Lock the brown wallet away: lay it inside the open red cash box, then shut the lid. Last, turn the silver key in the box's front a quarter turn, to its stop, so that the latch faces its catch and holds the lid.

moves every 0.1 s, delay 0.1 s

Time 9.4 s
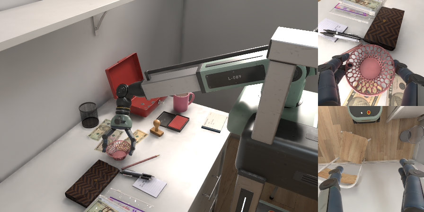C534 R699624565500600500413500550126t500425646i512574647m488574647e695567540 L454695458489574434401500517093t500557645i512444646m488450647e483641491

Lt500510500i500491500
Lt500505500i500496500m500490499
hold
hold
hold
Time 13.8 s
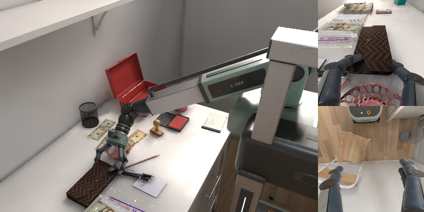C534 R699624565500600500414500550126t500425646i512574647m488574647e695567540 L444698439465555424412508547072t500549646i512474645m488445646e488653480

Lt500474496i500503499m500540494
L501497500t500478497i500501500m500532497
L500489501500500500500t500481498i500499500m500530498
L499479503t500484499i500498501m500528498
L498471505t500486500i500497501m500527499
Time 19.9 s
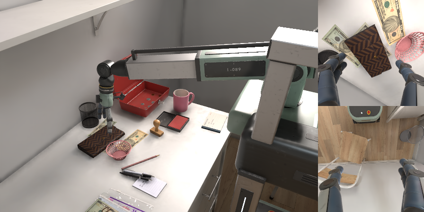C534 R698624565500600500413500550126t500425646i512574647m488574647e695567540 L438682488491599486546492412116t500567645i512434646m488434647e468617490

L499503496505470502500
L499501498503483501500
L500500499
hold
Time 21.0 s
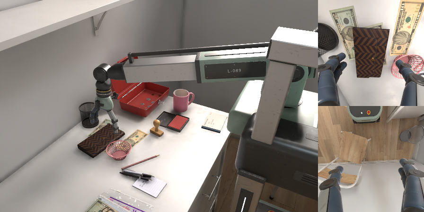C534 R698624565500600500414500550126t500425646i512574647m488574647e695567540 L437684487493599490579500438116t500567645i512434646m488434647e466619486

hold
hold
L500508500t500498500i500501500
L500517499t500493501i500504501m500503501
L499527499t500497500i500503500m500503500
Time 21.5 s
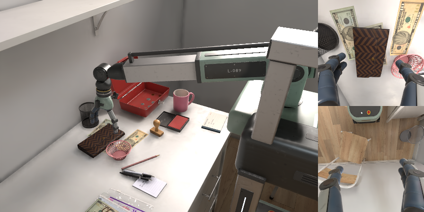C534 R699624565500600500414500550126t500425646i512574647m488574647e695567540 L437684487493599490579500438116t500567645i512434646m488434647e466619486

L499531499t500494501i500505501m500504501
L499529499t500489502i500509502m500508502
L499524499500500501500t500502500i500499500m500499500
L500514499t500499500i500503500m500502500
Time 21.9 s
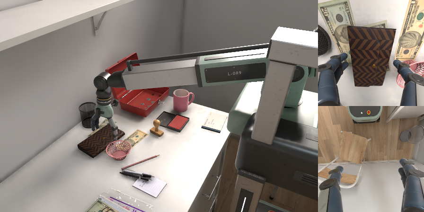C534 R698624565500600500414500550126t500425646i512574647m488574647e695567540 L437693486493599490579499438107t500562646i512438647m488438647e465628486

Lt500507498i500496498m500496498
Lt500504499i500497499
Lt500496499i500503499m500502499
Lt500486500i500512500m500511500
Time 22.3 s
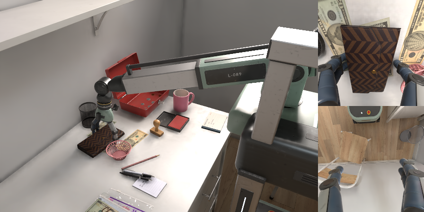C534 R698624565500600500414500550126t500425646i512574647m488574647e695567540 L436699486492599490579500438107t500563646i512439647m488438647e465631486

Lt500487500
Lt500495500i500501500m500512500
Lt500498501i500504501m500503501
Lt500486501i500513501m500510501
Lt500475500i500521501m500517501
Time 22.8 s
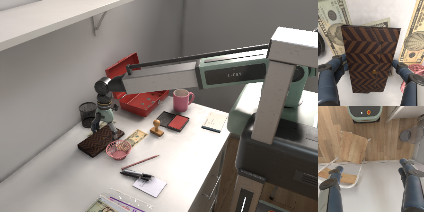C534 R698624565500600500414500550126t500425646i512574647m488574647e695567540 L436699486492599490579500438096t500557645i512444646m488445647e465631486

Lt500472499i500522500m500520500
Lt500471498i500524499m500522499
Lm500522499
Lt500472497i500523498
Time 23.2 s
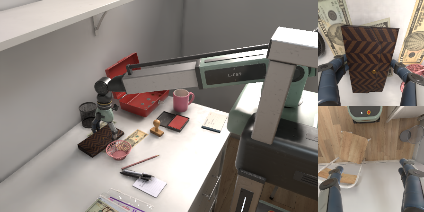C534 R699624565500600500414500550126t500425646i512574647m488574647e695567540 L436699486493599490579500438087t500553646i512448647m488448647e465631486

hold
hold
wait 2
L501488501
L502477502
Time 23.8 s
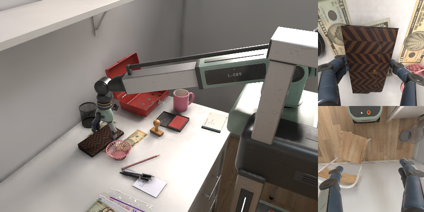C534 R698624565500600500414500550126t500425646i512574647m488574647e695567540 L436699486493599490579500438084t500551646i512450646m488450647e465631486

L503464505t500475498i500519500
L506458508
L510460516t500476498m500518500
L515466524
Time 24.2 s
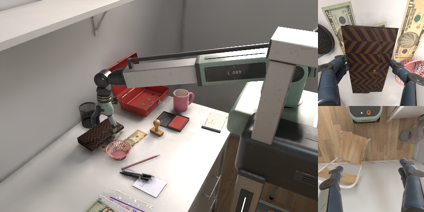C534 R698624565500600500414500550126t500425646i512574647m488574647e695567540 L437691487492599490579500438084t500551646i512450646m488450647e466623487

L521474535
L526478544
L530483551
L531486554500499500500t500474497i500520499
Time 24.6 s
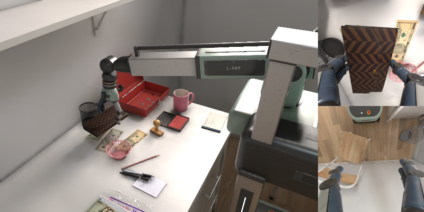C534 R698624565500600500414500550126t500425646i512574647m488574647e695567540 L443679498492599490579500438084t500551646i512450647m488450647e472615496

L532491555500498500500
L532496555500497500500
L533499556500497500500
L533501556500497500500
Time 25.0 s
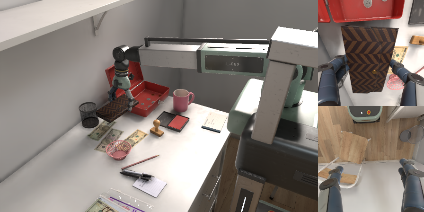C534 R698624565500600500413500550126t500425646i512574647m488574647e695567540 L454676517492599490580500440084t500551646i512450647m488450647e482612513

L533501556501496500500
L533501555501496500500
L533500555500496500500
L532500555500497500500
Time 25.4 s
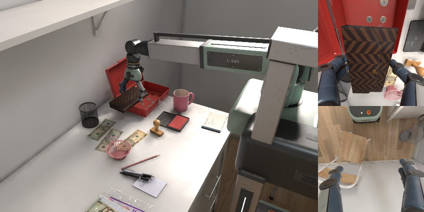C534 R698624565500600500414500550126t500425646i512574647m488574647e695567540 L466677537493599490583500444084t500551646i512450647m488450647e491613529

L531500553500497500500
L529501549
L523500540501498500500
L517499529501498500500
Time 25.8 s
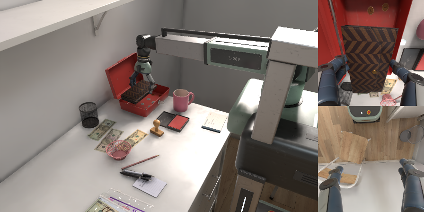C534 R699624565500600500414500550126t500425646i512574647m488574647e695567540 L477678556493599489585500447084t500551646i512450647m488450647e500613546

L510498515t500475498
L505498506
hold
hold
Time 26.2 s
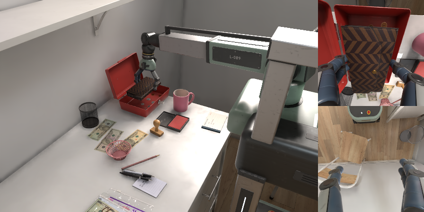C534 R699624565500600500413500550126t500425646i512574647m488574647e695567540 L481678564493599490586500448084t500551646i512450647m488450647e503614552

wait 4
L501498499
hold
hold
L501507499
L501517500
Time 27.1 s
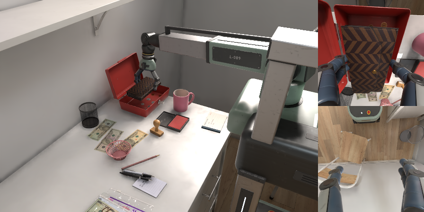C534 R699624565500600500413500550126t500425646i512574647m488574647e695567540 L481678563493599490586500448084t500551646i512450647m488450647e503614552

L501528500
L500534500
L501533500
L501528500500499500500
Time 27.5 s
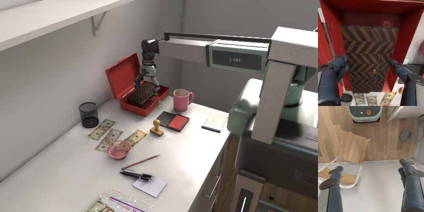C534 R699624565500600500413500550126t500425646i512574647m488574647e695567540 L481689564494599490586500448084t500551646i512450647m488450647e503621552

L501521500
L501516500t500481499i500514500m500514500
L501508499t500494500i500505500m500505500
Lt500501500i500499500m500499500
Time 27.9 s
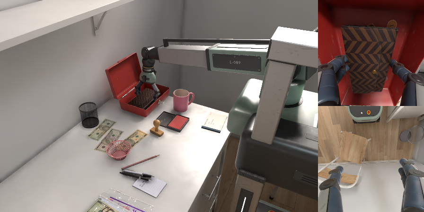C534 R699624565500600500414500550126t500425646i512574647m488574647e695567540 L481697564494599490586500449084t500552646i512450647m488450647e502629553

L501499499t500503500i500497500m500497500
Lt500504500i500495500m500495500
Lt500510500i500490500m500490500
Lm500490500
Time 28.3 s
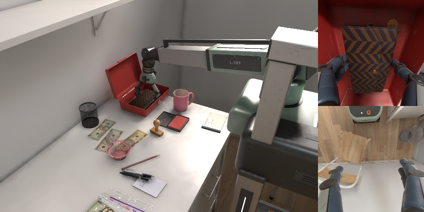C534 R699624565500600500414500550126t500425646i512574647m488574647e695567540 L481697563494599490586500449093t500556646i512446647m488445647e502630552

Lt500505500i500495500m500496500
Lt500500499
Lt500498500i500501500
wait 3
L501488500t500499500m500499500
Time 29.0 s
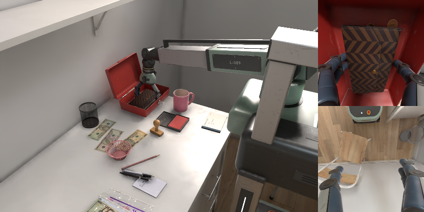C534 R699624565500600500414500550126t500425646i512574647m488574647e695567540 L481697563494599490586500449104t500561645i512440647m488440647e503630552

L500476500t500495501i500504501m500503501
L499460500501500501500t500496500i500505500m500504500
L497449500503501503500t500489500i500512500m500511500
L493442499506501506500
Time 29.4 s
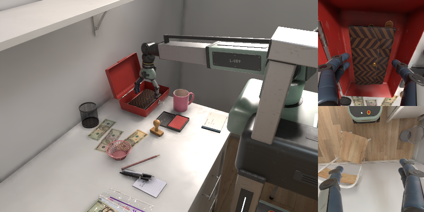C534 R699624565500600500414500550126t500425646i512574647m488574647e695567540 L481689564493599490586501449097t500557646i512443647m488442647e503625552

L488439498510501510500t500492500i500511500m500510500
L484439498513501513500t500495500i500512500m500511500
L482440499515501515500t500496500i500512500m500511500
L480444500515501515500t500495500i500512500m500511500
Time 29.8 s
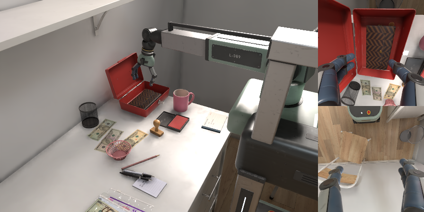C534 R699624565500600500414500550126t500425646i512574647m488574647e695567540 L476668564481598503584518449075t500548646i512457647m488455647e505607546

L477449502514501514500t500493500i500505500m500511500
L471458506512501513500t500492500i500505500m500505500
L466467511510501512500t500491500i500504500m500505500
L459477515508500511500t500496499i500505499m500505499
